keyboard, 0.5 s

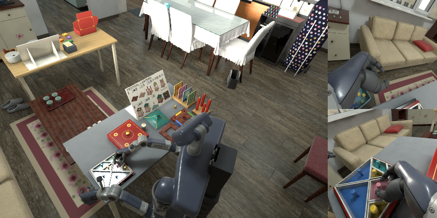R -253 1263 653, -29 67 -68, -92 -1 38, 13, tips 15 27 125, 16 66 125, 7 44 72, -10 41 63, -22 40 58. L -406 1205 450, -52 61 60, 76 -1 66, 13, tips 15 -27 124, 15 -67 126, 7 -44 74, -10 -40 66, -21 -39 59. Base. Camera 1315, 4 73 69, 100 -5 0

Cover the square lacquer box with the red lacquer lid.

R> d1 r15 w8 e1 z12 thumb -1 -8 0 index -1 9 0 middle -1 0 2 ring 0 0 2 little 0 -1 1 L> x1
